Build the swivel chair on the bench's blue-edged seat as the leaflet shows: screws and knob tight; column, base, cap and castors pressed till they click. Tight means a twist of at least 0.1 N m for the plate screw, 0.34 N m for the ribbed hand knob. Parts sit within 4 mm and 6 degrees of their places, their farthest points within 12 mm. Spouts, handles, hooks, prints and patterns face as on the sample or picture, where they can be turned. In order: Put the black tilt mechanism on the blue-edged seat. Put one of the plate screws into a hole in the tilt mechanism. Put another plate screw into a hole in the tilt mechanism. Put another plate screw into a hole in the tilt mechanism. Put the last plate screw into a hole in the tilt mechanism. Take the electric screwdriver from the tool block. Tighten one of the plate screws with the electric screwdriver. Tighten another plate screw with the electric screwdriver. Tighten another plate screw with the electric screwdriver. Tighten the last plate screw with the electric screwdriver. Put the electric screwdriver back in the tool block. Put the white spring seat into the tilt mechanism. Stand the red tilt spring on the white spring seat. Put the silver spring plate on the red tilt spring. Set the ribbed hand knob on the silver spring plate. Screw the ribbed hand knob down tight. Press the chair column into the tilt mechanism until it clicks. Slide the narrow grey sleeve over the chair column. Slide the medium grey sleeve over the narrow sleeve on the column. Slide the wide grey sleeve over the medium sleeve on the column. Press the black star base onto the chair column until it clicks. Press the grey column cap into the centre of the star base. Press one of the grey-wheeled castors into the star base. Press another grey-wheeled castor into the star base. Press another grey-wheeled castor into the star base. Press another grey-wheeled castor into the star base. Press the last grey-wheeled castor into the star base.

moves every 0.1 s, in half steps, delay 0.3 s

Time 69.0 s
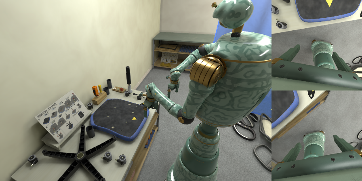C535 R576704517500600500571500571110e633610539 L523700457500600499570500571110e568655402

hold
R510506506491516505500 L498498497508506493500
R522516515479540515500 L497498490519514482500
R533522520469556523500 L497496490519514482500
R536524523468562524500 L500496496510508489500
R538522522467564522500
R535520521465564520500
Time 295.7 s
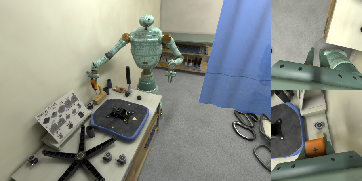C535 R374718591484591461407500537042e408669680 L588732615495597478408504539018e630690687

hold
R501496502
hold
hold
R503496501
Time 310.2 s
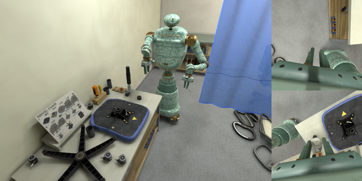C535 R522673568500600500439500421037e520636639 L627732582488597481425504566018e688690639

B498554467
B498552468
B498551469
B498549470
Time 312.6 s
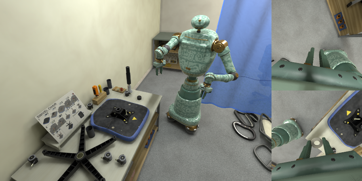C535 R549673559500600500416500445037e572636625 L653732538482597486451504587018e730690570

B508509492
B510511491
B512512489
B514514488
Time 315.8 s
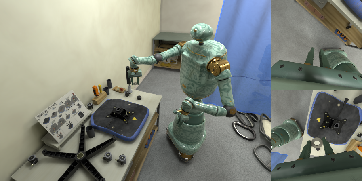C535 R492673518500600500401500488037e544636567 L576732452478597495495504600018e661690447

B523523480
B522521481
B520520483
B518518484
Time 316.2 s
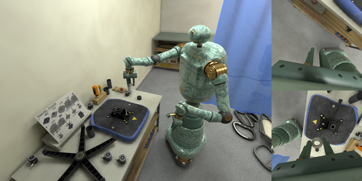C535 R483673514500600500400500495037e537636560 L562732443478597497501504600018e646690433

B517517485
B515516487
B513514489
B512512490
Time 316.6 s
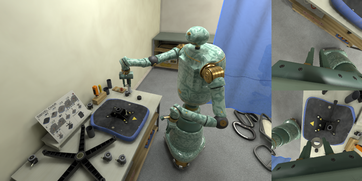C535 R476673512500600500400500500037e532636555 L551732437478597498507504600018e634690422

B510510491
B508508493
B506506495
B504504496
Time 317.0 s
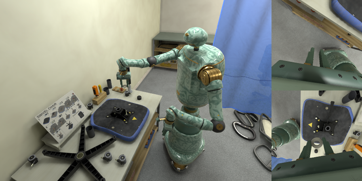C535 R471673510500600500400500503037e528636551 L544732433478597499510504599018e626690415

B502502498
hold
hold
hold
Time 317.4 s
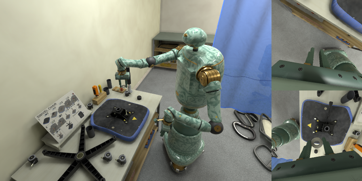C535 R469673510500600500400500505037e527636549 L541732431478597499511504599018e621690412

R500504500 L500504500e499500494
R500514500e497520499 L500514500e496500481
R500526500e496536500 L500524500e495506475
R500534500e493548500 L503532501e493514476
R500542500e492556502 L503540501e494520478
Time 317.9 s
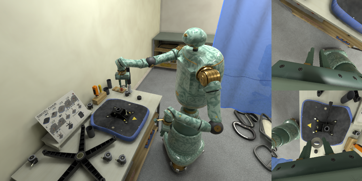C535 R469673510500600500400500505037e526636549 L541732431477597499511504599018e621690411

R501550502e490562503 L502548499e492524479
R501552502501500497500e490562503 L500550500502500499500e492526482
R500546500e489558504 L501546502e493530483
R500542500500500500500e486560508 L501544502e494532485
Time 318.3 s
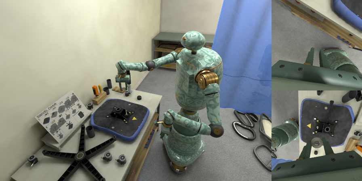C535 R468680509500600500400500505037e525646550 L541739431478597499511504599018e620692406

R500542500e485560511 L500542500e492532486
R500542500e484556512 L500540500e492530486
R500544500e481552516 L502542499e492530486
R500544500e481550518 L502544499e492530486
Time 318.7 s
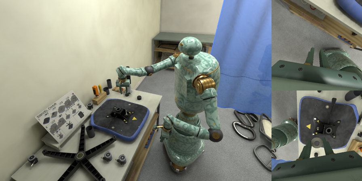C535 R468691509501600500400501505037e523659551 L541750431478598499511503599018e619699403

R501544502e478546522 L503546501499500498500e493532488
R501540502e477542525 L501542502e491532489
R500536500e476536523 L500536500e492528486
R500538500e476536523 L500538500e493528488
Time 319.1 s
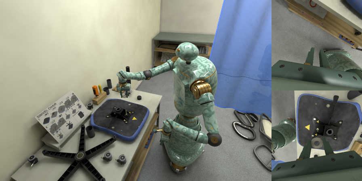C535 R468701509500600500400500505037e519671554 L541759431478598499511503599018e618705399

R502538499e476534523 L500540500e493528488
R501542502e477534525 L500540500e493528488
R501540502e476530523 L503540501e494528490
R503538501e476530523 L503540501e494528490
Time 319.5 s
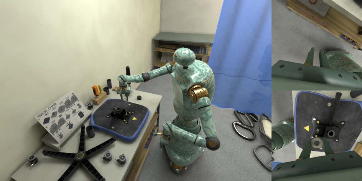C535 R468709509500600500400500505037e514680559 L541768431479598499511503599018e616712397

R502536499e475528521 L500538500e493526488
R500538500e477528520 L500538500e492526486
R500538500e477526520 L500538500e492526486
R501538502e476524523 L501540502e490526487
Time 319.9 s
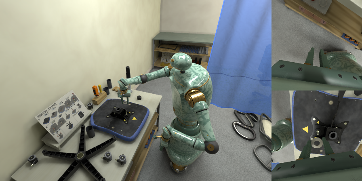C535 R468718510500600500400500505037e509687564 L541777431479598499511504599018e614718395

R503538501e476520523 L500540500e490524487
R503532501e477514520 L500534500501500502500e489520485
R503522501e476510519 L500526500e487516482
R503512501e481500516 L500516500e487508482
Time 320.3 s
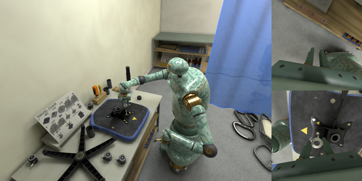C535 R468727509500600500400500505037e504692569 L541785431479598499511503599018e612723392

R502504499500500500500e492488510 L500504500498500501500e491498489
R503496501
L503500501
hold
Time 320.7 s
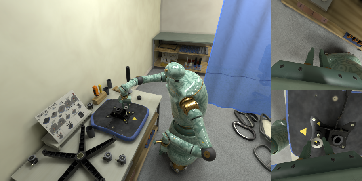C535 R468733510500600500400500505037e499694573 L540791431478598499511503599018e610727388

hold
R496532509
R493564516498500501500
R493582516
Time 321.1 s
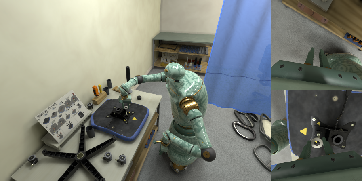C535 R469732510500600500400500505037e499693573 L541791431478597499511504599018e609726388

R496578509
R499568503
R500554500
R502542499
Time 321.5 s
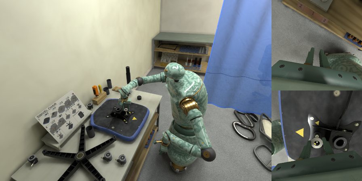C535 R467743512500600500400500505037e500701576 L541791431478597499511504599018e609726388

R502532499
R500516500
hold
R498504501
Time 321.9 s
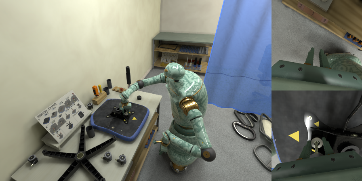C535 R467756512500600500400500505037e502709576 L541791431478597499511504599018e609726388

hold
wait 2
R498502501500500500511
hold
hold
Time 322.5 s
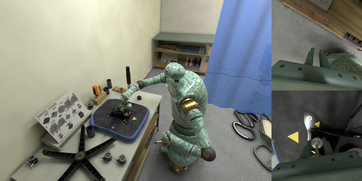C535 R468757512500600500400500505037e502710575 L541791431478597499511504599018e609726388

hold
R500492500
R500472500
R501444502500502500500
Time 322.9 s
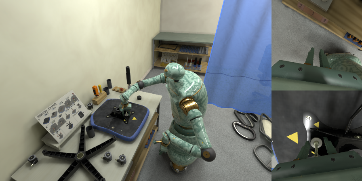C535 R467758512500600500400500505048e502710575 L541791431478597499511504599018e609726388

R502414508501508502500
R498400517503518505500
R492428542504542511500
R487468568506564515500e500466556
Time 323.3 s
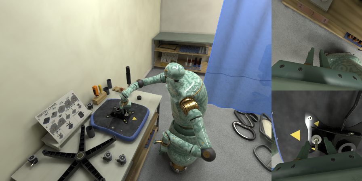C535 R467750513500600500400500506048e501706576 L541791431478597499511504599018e609726388

R479498591507576517500e506482566
R473512600507576519500e513488569
R469518609506576522500e517492569
R466524615507576524500e521498567
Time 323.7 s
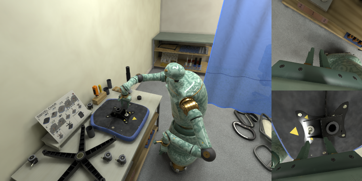C535 R465737523491599505409490540048e500695584 L541791431478597499511504599018e609727388

R466528620507574524500e523504563
R468530619505572525500
R469528620505570525500
R470528619506566526500
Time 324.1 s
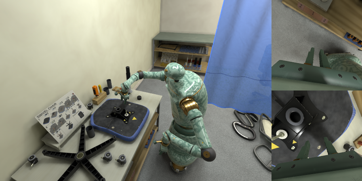C535 R457742547481597518447475581048e503693598 L541791431478597499511504599018e609726388

R471526621506566529500
R474526622504566530500
R478522624504564530500
R481520625505562532500
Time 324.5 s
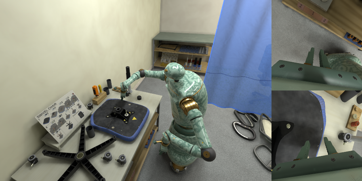C535 R450748572475591532499466594048e508694610 L541791431478597499511504599018e609726388

R485516625506562534500
R487512624504562535500
R488510625503562537500
R492508625506560538500
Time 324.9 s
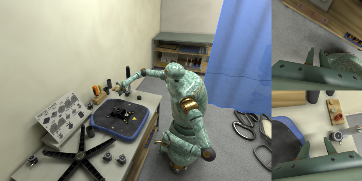C535 R445753599474584547549470581048e514697619 L541791431478597499511504599018e609726388

R495506626507560540500
R496504616505556541500
R499502573505536527500
R501500525502512511500
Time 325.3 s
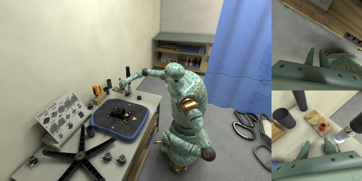C535 R443756626477576561586487549048e518699624 L541791431478597499511504599018e609726388

hold
hold
hold
hold
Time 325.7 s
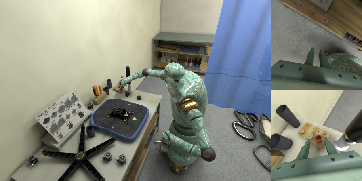C535 R442756639479571568596501529048e520701625 L541791431478597499511504599018e609726388

hold
R501498497
hold
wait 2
R500528523
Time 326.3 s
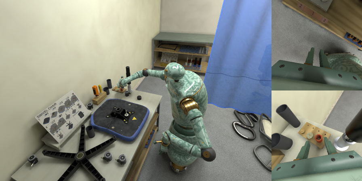C535 R442756638479571568596500529048e520701626 L541791431478597499511504599018e609726388

R497554543e500514496
R496560544e496516493
R495546531
R496536521
R497526515
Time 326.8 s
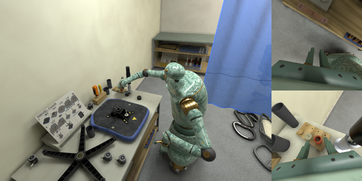C535 R442762643479571568596500529048e520702625 L541791431478597499511504599018e609726388

R500512507
hold
hold
R501500502500500500497
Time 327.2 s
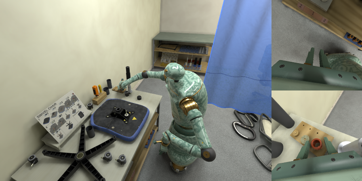C535 R441770648479571568596500529048e519706623 L541791431478597499511504599018e609727388

hold
R500500500500500500497
R502498499
R502498499500500500497
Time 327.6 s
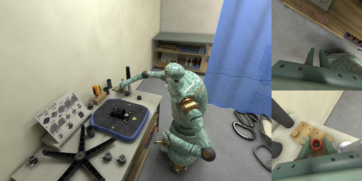C535 R441771648479571568596500529045e519706623 L541791431478597499511504599018e609727388

hold
R500498500500500500497
hold
R500498500500500500497
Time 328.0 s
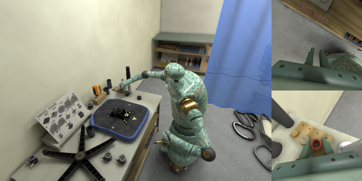C535 R441771648479571568596500529039e519706623 L541791431478597499511504599018e609727388

hold
R502500499500500500497
hold
R501496502500500500497
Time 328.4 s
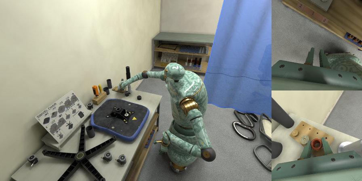C535 R441771648479571568596500529033e519706623 L541791431478597499511504599018e609727388

R501484502
R500466500
R502444499
R502430499
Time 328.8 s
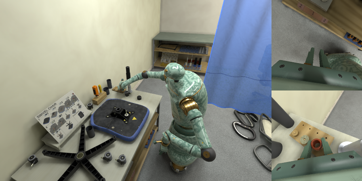C535 R441771648479571568596500529032e519706623 L541791431478597499511504599018e609727388

R503450501
hold
hold
hold
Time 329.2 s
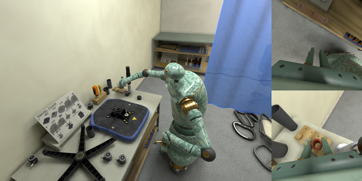C535 R441760648479571567596500530032e521702626 L541791431478597499511504599018e609727388

R505486449500474500500
R509474397500446500500e538478541
R515468375501434502500
R516470373500434500500
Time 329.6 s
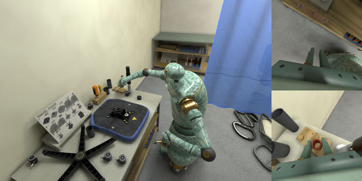C535 R441758648479571568596500529032e521701627 L541791431478597499511504599018e609727388

R515472371500434500500
R516470370500434500500
R518470369500434500500e514488512
R518470369500432500500e507486508
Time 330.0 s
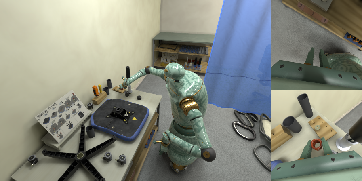C535 R443753624453570553575500567032e529698634 L541791431478597499511504599018e609726388

R520470368500432500500e501490502
R521468365500432500500e496494498
R523466366500432500500e489494493
R523468366500432500500e481494488
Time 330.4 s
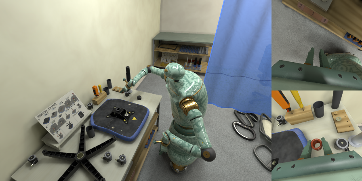C535 R447747597433570525535500594032e532695637 L541791431478597499511504599018e609727388

R525470365500432500500e475494482
R526468366498434501500e471490478
R531468366498432501500
R532470368500432500500
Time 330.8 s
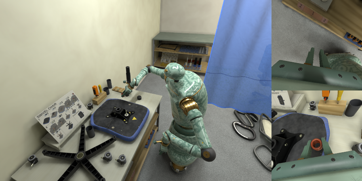C535 R452740569430571491486500599032e529694635 L541791431478597499511504599018e609727388

R532468368500434500500
R533466370498434501500
R534468371498432501500
R531468380498436501500
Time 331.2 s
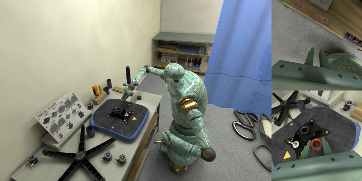C535 R458735541443571459442500581032e522693629 L541791431478597499511504599018e609727388

R520478423498460501500e468490454
R509490472498484501500
hold
hold
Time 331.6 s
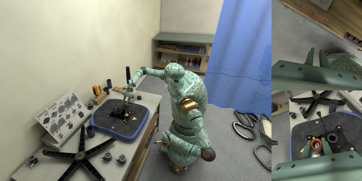C535 R465728515468571437411500545032e511691616 L541791431478597499511504599018e609727388

hold
hold
R502532499
R501566497
